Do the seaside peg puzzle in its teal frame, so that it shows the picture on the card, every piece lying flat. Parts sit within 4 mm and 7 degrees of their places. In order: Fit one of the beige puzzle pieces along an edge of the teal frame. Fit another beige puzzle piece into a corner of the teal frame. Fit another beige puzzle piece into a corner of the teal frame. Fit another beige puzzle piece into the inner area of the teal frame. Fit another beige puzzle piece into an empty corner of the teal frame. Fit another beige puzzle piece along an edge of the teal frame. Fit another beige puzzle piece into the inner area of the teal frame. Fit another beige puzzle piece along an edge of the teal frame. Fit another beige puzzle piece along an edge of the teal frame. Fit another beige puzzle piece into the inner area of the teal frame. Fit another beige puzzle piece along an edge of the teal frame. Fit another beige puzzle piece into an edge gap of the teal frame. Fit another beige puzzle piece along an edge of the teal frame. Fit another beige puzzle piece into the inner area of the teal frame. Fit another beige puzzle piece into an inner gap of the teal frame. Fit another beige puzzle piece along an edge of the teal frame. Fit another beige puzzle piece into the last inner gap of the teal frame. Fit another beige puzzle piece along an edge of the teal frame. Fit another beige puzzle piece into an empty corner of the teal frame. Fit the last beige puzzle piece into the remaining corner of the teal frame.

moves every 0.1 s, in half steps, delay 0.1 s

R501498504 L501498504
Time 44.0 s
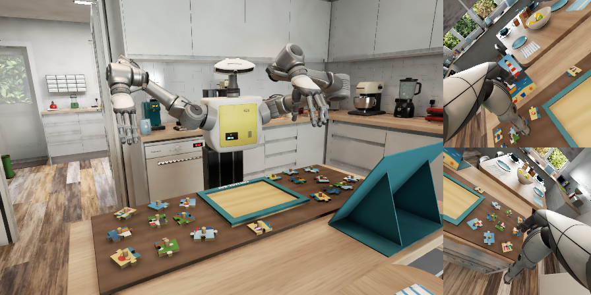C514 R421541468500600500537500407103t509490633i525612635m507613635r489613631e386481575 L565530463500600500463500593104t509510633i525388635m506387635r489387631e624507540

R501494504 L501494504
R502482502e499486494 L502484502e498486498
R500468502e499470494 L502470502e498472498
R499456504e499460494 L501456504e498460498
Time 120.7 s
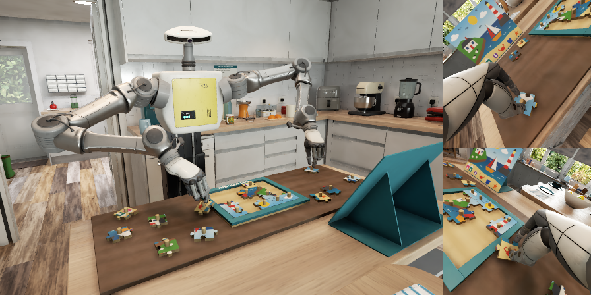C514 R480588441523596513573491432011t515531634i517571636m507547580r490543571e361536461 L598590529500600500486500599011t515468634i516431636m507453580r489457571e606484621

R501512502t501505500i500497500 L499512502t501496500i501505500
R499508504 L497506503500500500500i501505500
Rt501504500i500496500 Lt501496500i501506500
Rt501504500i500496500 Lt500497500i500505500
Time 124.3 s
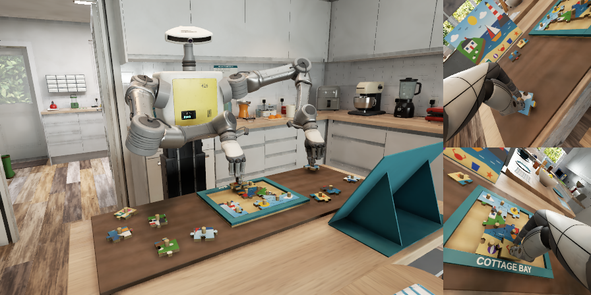C514 R512587479503600498522498402000t517539635i517563636m507547573r490544565e438536448 L598588529500600500486500599001t516463635i517439636m507453573r489455565e606483622

hold
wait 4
R496498501
hold
hold
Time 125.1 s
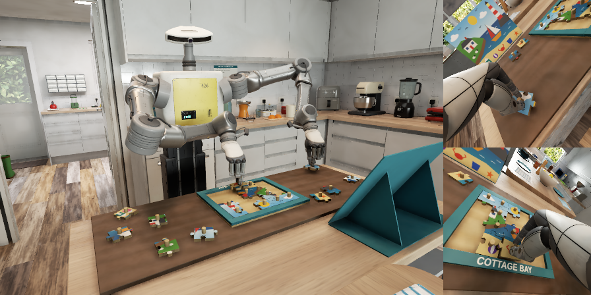C514 R512587479503600498522498402000t517539635i517563636m507547573r490544565e438536448 L598588529500600500486500599001t516463635i517439636m507453573r489455565e606483622

hold
R498500501e506492500
R498502501e509480496
R498504501498502501500e512478495
Re509480496
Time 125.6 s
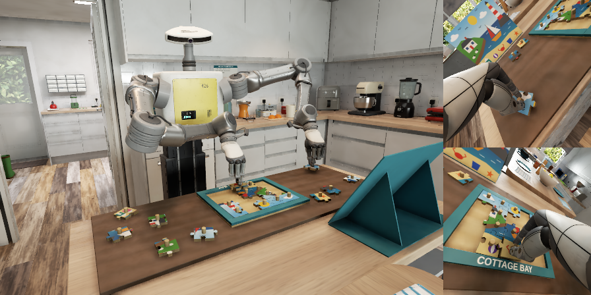C514 R512588479502600497521497402000t517539635i517563636m507547573r490544565e440533447 L598588529500600500486500599001t516463635i517439636m507453573r489455565e605483622

R496502501500500500500e505480495
Re504474493
R498498499e509474496
Re509476496
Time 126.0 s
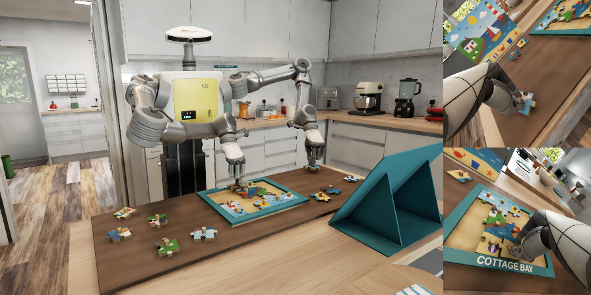C514 R512588479502600497521497402000t517539635i517563636m507547573r490544565e441528446 L598588529500600500486500599001t516463635i517439636m507453573r489455565e605483622

R500498500e509476496
R499500502e511478499
R497498503e509478498
R495498503e507478498
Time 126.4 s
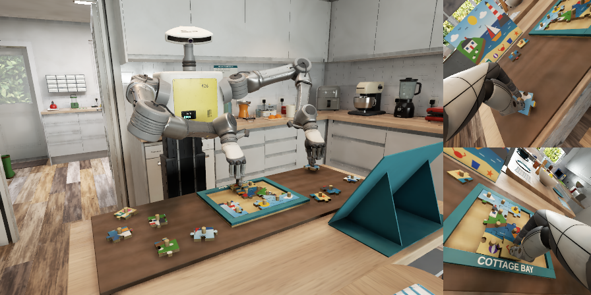C514 R512588479502600497521497402000t517539635i517563636m507547573r490544565e443524446 L598588529500600500486500599001t516463635i517439636m507453573r489455565e606483622

R496502501e504488499
R496504499
hold
Lt500494498i501505498
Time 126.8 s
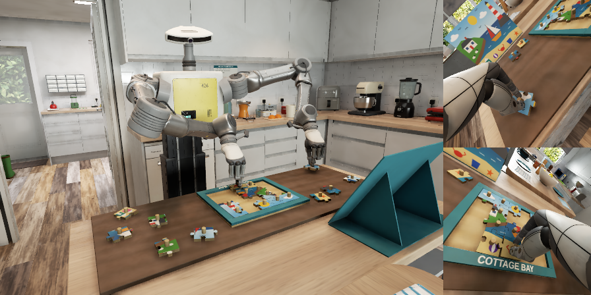C514 R512589479502600498521497402000t517539635i517563636m507547573r490544565e443522445 L598588529500600500486500599001t516463635i517439636m507453573r489455565e606483622

hold
hold
R499504502500502500500t500504499i500496499 L498486501
R501508502499504502500t500501500i500499500 L496474499
R499508502t500499500i500501500 L488466489500506500500
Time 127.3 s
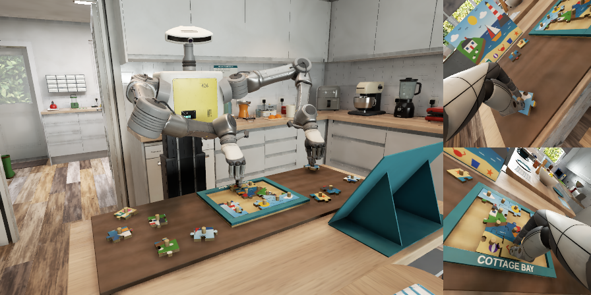C514 R512590479502600498520497402000t517539635i517563636m507547573r490544565e444523446 L598587529500600500486500599001t516463634i517439636m507453573r489455565e605482623

R498504501 L476464475500518500500
R498498501t500499500i500501500 L450472446501536498500
R498494499t500498500i500501500 L426482419501552498500
R498492499t499496500i499503500 L414486401500562500500
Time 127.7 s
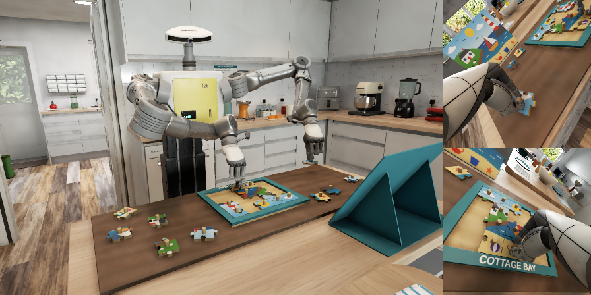C514 R512590479501600497519497402002t516537635i517565636m507547573r490544565e444523446 L588581519500600500511500599001t516463634i517439636m507453573r489456565e608481614

R498490499t499494499i499506499m500500502r500500502 L411488398500566500500
R498484501t499495500r500499504e505480497 L408488400500566500500
R496480501i500503500m500500502r500499505e507466496 L413488405500562500500
R492482500501498498500t500499500m500500502e502464494 L436490429499546498500
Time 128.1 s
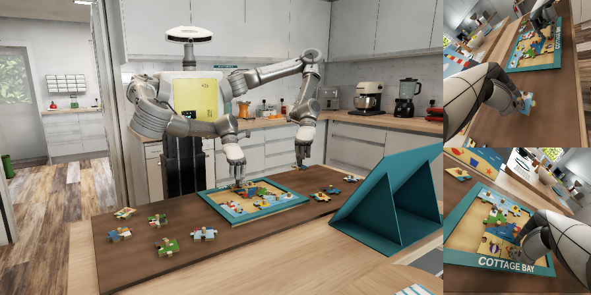C514 R513588479501600497519497402010t515532634i516570635m507547575r490544568e445520446 L572579499500600500551500586001t516463634i517439636m507453573r489455565e607469578

R490486497498494499500m500500502r500500502e494472492 L458494456499530498500
R492488498500494500500m500500502r500500501e491476494 L469496467498522501500
R492486498500494500500m500500502e487478493 L472496472499520502500e482498442
R489488493500494500500m500500502r500500501 L472500474500520500500e488508451
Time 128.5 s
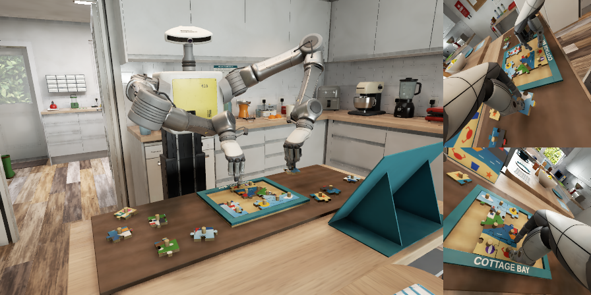C514 R511586478502600497523497403011t515532634i517570636m507547577r490543571e444514444 L563578489500600499569501572001t516463634i517439636m507453573r489455565e601464561

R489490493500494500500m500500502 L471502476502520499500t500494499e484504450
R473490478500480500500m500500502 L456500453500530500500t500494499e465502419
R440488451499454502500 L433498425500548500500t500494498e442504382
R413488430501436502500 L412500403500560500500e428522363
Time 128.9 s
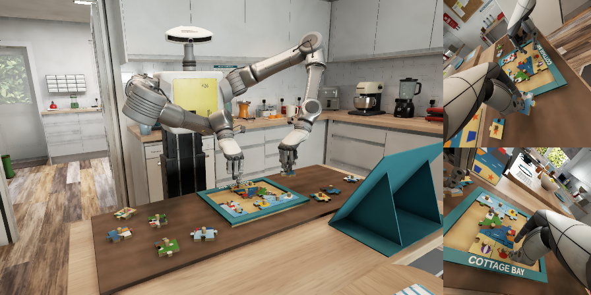C514 R508584475501600497534497406011t515532634i517570636m507547580r490543571e431508441 L556578481500600500582500557001t516463635i517439636m507453573r489455565e593464545

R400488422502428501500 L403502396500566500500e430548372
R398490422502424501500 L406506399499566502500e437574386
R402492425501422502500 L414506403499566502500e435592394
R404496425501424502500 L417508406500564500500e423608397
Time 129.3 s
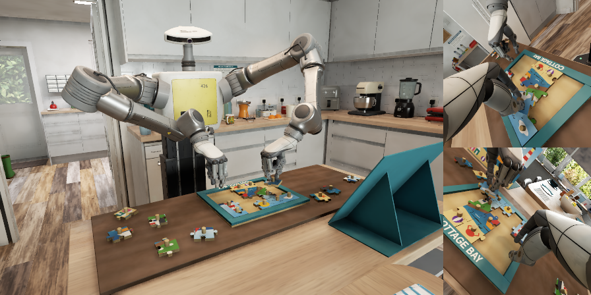C514 R487582458501600498577498437011t515531634i517570636m507547580r490543571e389495443 L536579458500600500599500512000t516463634i517439636m507453573r489455565e578476520

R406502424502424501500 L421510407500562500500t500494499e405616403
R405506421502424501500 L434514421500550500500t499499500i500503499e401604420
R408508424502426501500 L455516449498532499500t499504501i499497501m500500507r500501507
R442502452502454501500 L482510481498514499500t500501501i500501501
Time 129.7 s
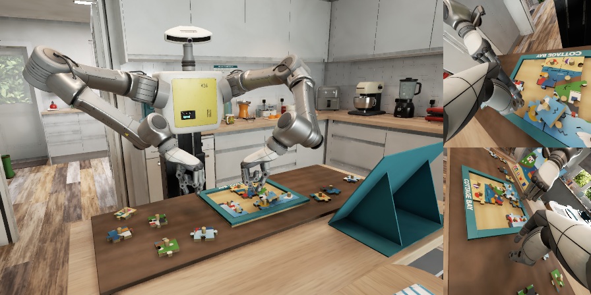C514 R467583443500600499599500487011t515531634i517570636m507547580r490543571e373478452 L520582440501600501596500471000t517458633i518444634m507453573r489456565e560496504

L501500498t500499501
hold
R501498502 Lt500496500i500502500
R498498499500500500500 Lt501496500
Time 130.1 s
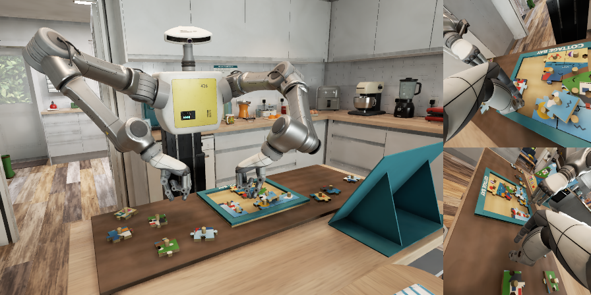C514 R462583439500600499600500501011t515531634i517570636m507547580r490543571e375473452 L519583439501600500595500467000t517459634i518444636m507453580r489457571e559497503

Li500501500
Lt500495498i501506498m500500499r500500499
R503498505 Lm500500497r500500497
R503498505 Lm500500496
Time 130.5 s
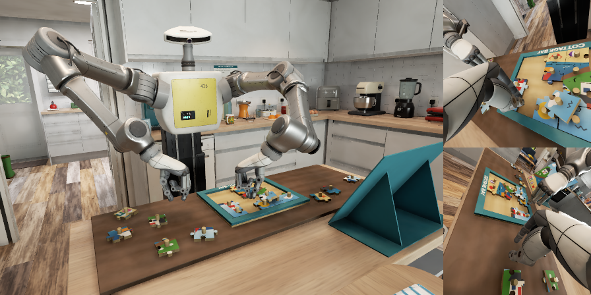C514 R462583438500600500600500501011t515531634i517570636m507547580r490543571e375473452 L519583439501600500595499468000t517457634i518444636m507453579r489456571e559497503

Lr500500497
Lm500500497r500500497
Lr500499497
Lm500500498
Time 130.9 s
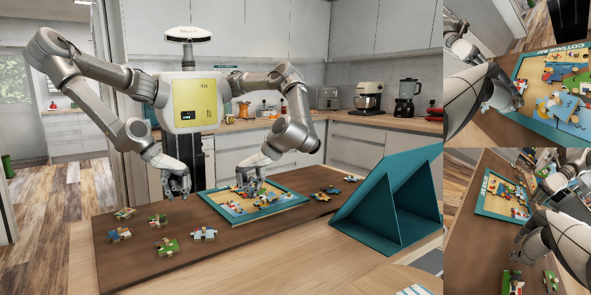C514 R462583438500600500600500501011t515531634i517570636m507547580r490543571e375473452 L519583439501600500595499468000t517457634i518445635m507453575r489456567e559497503

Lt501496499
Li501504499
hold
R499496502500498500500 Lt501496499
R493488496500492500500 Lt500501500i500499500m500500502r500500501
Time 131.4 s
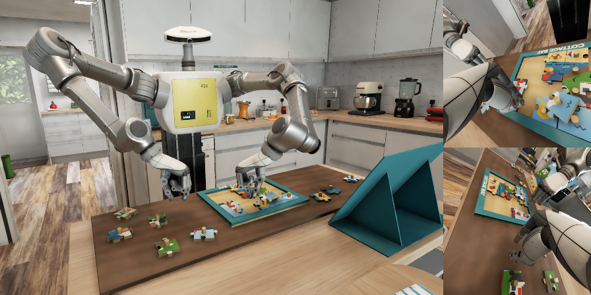C514 R462583438500600500600500501011t515531634i517570636m507547580r490543571e375473452 L519583439501600500595499468000t517458634i518445636m507453574r489455565e559497503

R489476487499488498500e516476502 L501496504t499507500i499490501m500500505r500501504
R472480474498474499500e506490502 Lt498511500i498485500m500500506r500501506e501516498
R441494458501454502500e499508498 Li498484500
R430506453503450505500e500522492 L502492507499496498500i499490499
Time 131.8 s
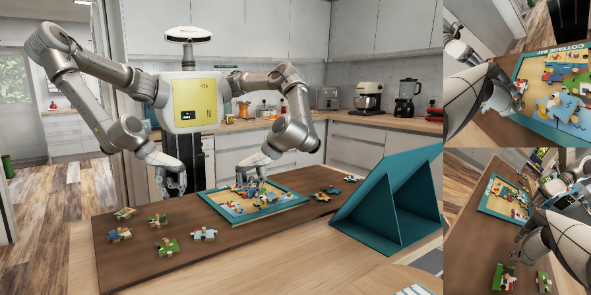C514 R456580432501600499598499521011t515531634i517570636m507547580r490543571e375470453 L519583439501600500595499468007t516467634i517434636m507453580r489457571e559497503

R448514464501462502500e501532488 L505482512499488496500i499496499e520482511
R474518483502478501500e504534486 L518478525495470488500
R492518498e503532488 L534484544489448480500
R501512504e504524491 L541492556484434475500
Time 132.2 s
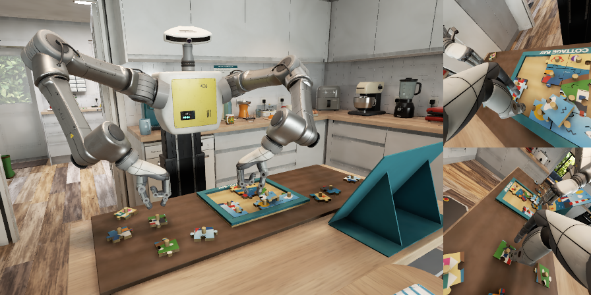C514 R448584427501600500592499539011t515531634i517570636m507547580r490543571e374476452 L523580443510599497599489489011t515469634i516430635m507453580r489456571e568486509

R501508504e502518494 L542500561482430475500
R499504502e503512495 L532502550482442481500
Re503512495 L521502532485462488500
L512502516492480492500
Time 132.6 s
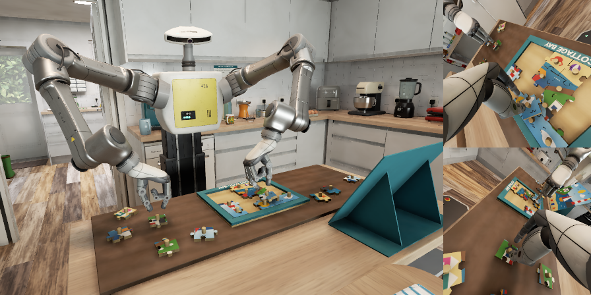C514 R448585427500600500592499539011t515531634i517570636m507547580r490543571e373478451 L530580453527596492592477532011t515469634i516430635m507453580r489456571e573469518

hold
R501498502
hold
Lt500499500
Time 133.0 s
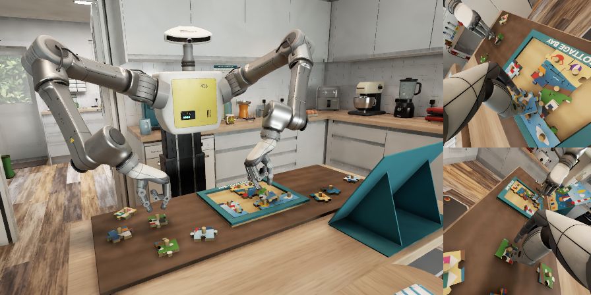C514 R448586427500600500592499539011t515531634i517570636m507547580r490543571e373479451 L531581453529596493590476535011t515469634i516430635m507453580r489456571e572467518

hold
R501498502
R503498503 L501498504
hold
R503496505
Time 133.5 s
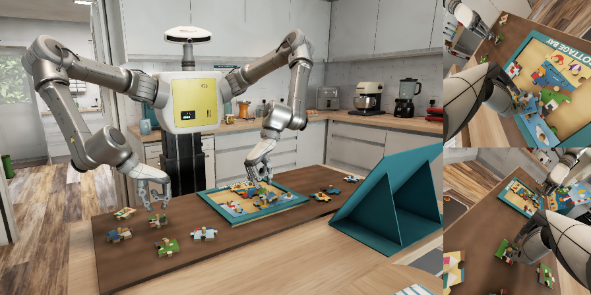C514 R449586427500600500592499539011t515531634i517570636m507547580r490543571e373479451 L531581453529596493591476535010t515468634i516430635m507453580r489456571e572467518

hold
hold
R499512504 L504514501
R499526504498500501500e500532492 L509526498
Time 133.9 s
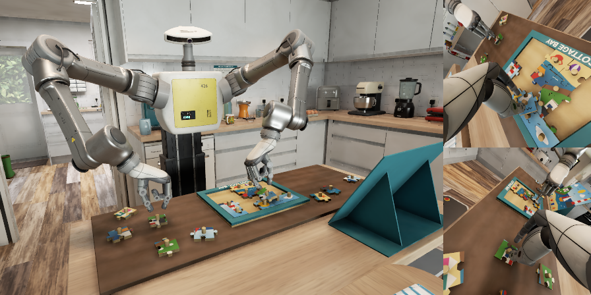C514 R449586427500600500592499539011t515531634i517570636m507547580r490543571e374479451 L532581453529596492591476535010t515468634i516430635m507453580r489456571e572468518

R499528502e496538493 L511528499
R499520502t500501500i500496499 L509518498t500498500
R499512504t501505500i501493499 L504512501t501495500i500503500
R501504504e501516496 L501504504
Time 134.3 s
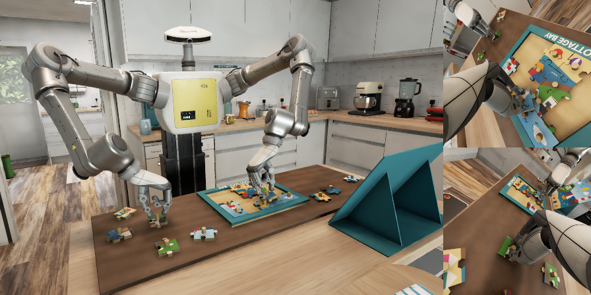C514 R448591427500600499592500539009t515532634i517568636m507547580r490543571e372484450 L533586452529596493591476535009t516467634i516430635m507453580r489456571e573472517

R501500504i500496500 L501500504t501495500i501503500
Rt501504500i500497500 Lt501496500i501504500
Rt501504500i500497500 Lt500496500
Rt501504500i501496500 Lt501496500i500503500
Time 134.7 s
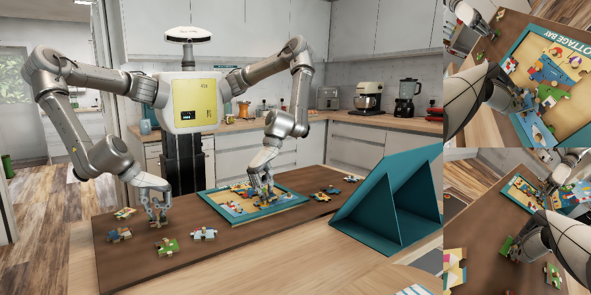C514 R448592427500600499592500539002t516537634i517563635m507547580r490543571e372485451 L533587452529596493591476535001t517461634i517435635m507453580r489456571e573473517

Rt500503499i500497499m500500499r500500499 Lt501496500i500504500
Ri500496499m500500497r500500497 Lt500501500
R499494502t501506498i501494498m500500496 L499494504t500499500i499500500
R501488502r500500497e498506499 L497490503t501495498i501504498m500500499r500500498
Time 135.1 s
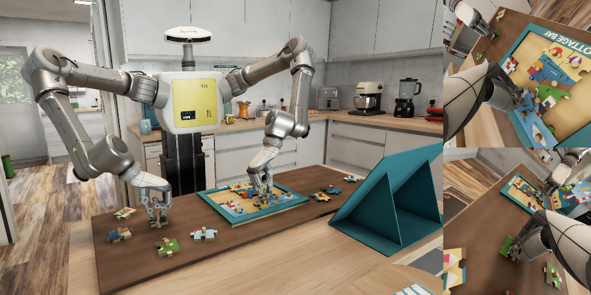C514 R448592427500600499592500539001t516537634i517562636m507547578r490544570e372485451 L533587453529596493591476535000t517460635i517437636m507453580r489456571e573472517

R501480502m500500497r500500497 L497482503t501493498i501505498m500500496r500500497
R499476502 L495478505t500495499i500504499r500500497
R499482504m500500497r500501498 L497484505t499503501i499497501m500500502r500500502
Lt500500501i500500501
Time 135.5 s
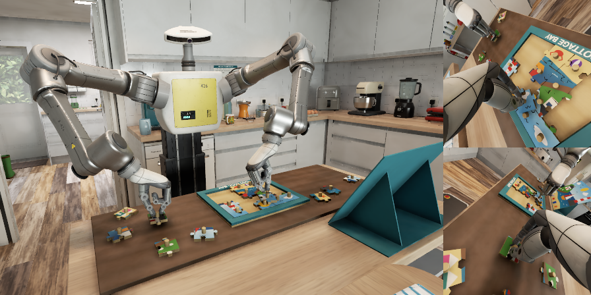C514 R448588427500600499592500539000t516538634i518561636m507547575r490544566e370484452 L532583453529596493591476535000t518455634i518441634m507453577r489456569e573469518

Rr500501499 Lt500498501i500502501
hold
Li500505500
Lt501495499i501505499m500500499r500500499
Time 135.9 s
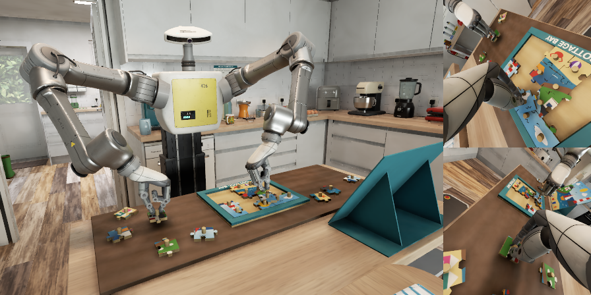C514 R448588427500600499592500539000t516538634i518561636m507547573r490545565e370484452 L532583453529596493591476535000t518455635i517441636m507453581r489456572e573470518

Lt501493498i501507498m500500496r500500497
Lt501496498i501504498
Lt501496498i501504498
Lt501495498i501505498r500500498
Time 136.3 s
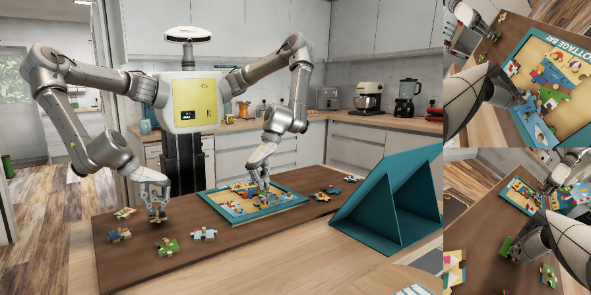C514 R448588427500600499592500539000t516538634i518561636m507547573r490545565e370484452 L532583453529596493591476535000t518455635i518442636m507453577r489456569e573470518

Lm500500499
Lt500499499i500502499m499500500r500500499
L499496504t499508500i499494500m500500502r500500502
Lt498513500i499488500m500500504r500500504
L501494504t498512500i499489500m500500502
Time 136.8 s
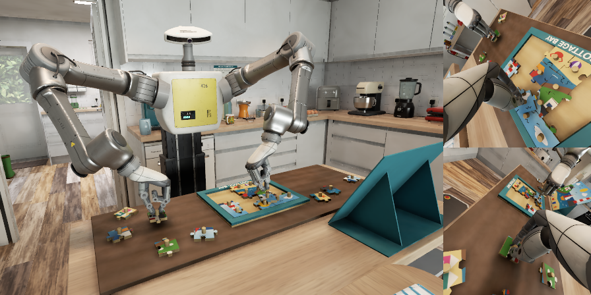C514 R448588427500600499592500539000t516538634i518561636m507547573r490545565e370484452 L532583453529596493591476535000t517458634i517440635m507453578r489456569e572469518

L503492503502500507500i499493500m500500502
L506490500504500516500
L513492497507500529500
L518496494508500539500
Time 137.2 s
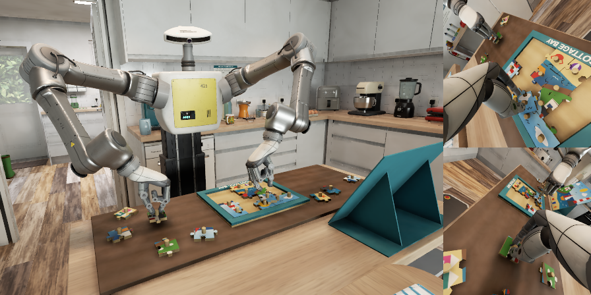C514 R448588427500600499592500539000t516538634i518561636m507547573r490545565e370484452 L532582453521598495592482534010t516468634i516431635m507453580r489456571e579475521

L518500496507500535500
L513500499505498522500
L502500501501500511500
hold
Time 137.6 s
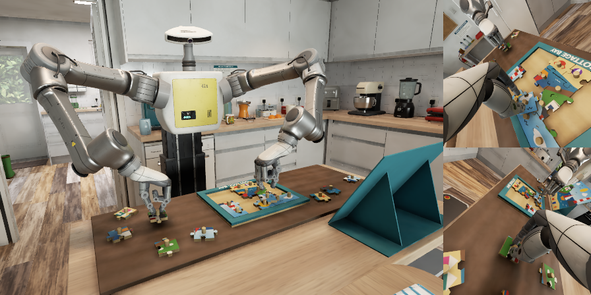C514 R449588427500600499592501539000t516538634i518561636m507547573r490545565e370484452 L535582452501600500594499534010t515468634i516431635m507453580r489456571e587485525

L499498504500500500500
hold
L501500502
L501514502
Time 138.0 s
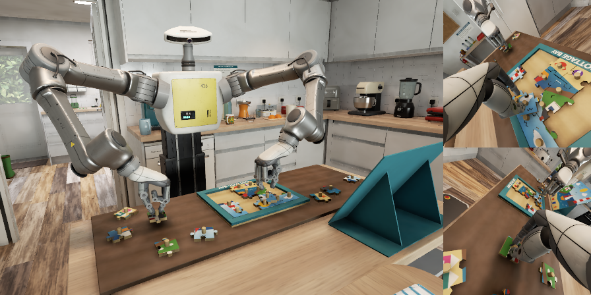C514 R448588427500600499592500539000t516538634i518561636m507547573r490545565e370484452 L534582452500600500594500534010t515468634i516431635m507453580r489456571e587486525

L501526504
L501526504
L501520502t500498500i500501500
L501512502t501495500i501504500
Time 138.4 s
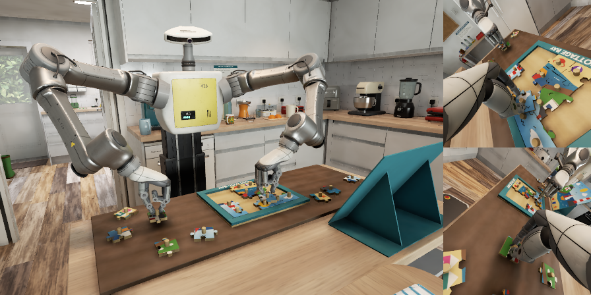C514 R448588427500600499592500539000t516538634i518561636m507547573r490545565e370484452 L534587452500600500594500534010t515468634i516431635m507453580r489456571e587490524

L499506504
L499502504t501496500i500505500
Lt501496500i500504500
Li500504500
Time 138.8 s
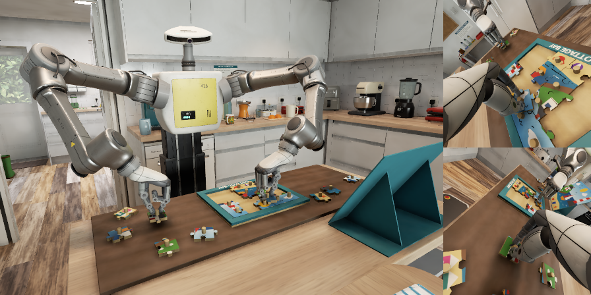C514 R448588427500600499592500539000t516538634i518561636m507547573r490545565e370484452 L534588452500600500594500534003t516463634i517436635m507453580r489456571e587490524

Lt500498500i500501500
Lt500497499i501504499m500500499r500500499
L501498502t500496498i501505498m500500496r500500497
L501494502t501495498i501506498
